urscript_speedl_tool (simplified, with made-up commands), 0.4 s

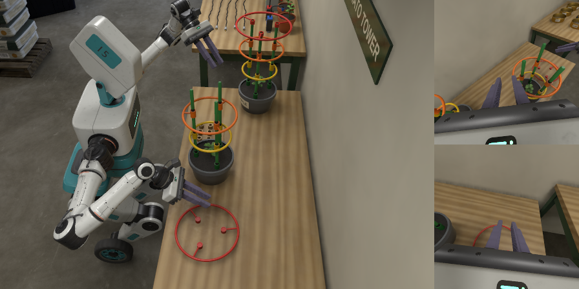R -45 1061 721, 75 66 -3, -4 0 -100, 25. L -6 832 1227, 55 67 -50, -68 0 -74, 30. Base. Camera 1333, 0 73 68, 100 1 0

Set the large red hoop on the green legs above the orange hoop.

right: speedl(in_tool([-0.190, 0.110, 0.104, -0.03, -0.05, 0.03]), a=5)
right: rq_move(206)
left: speedl(in_tool([-0.076, -0.165, -0.108, 0.17, 0.07, -0.15]), a=5)
left: rq_move(195)
set_base([0.000, 0.000, 0.000])
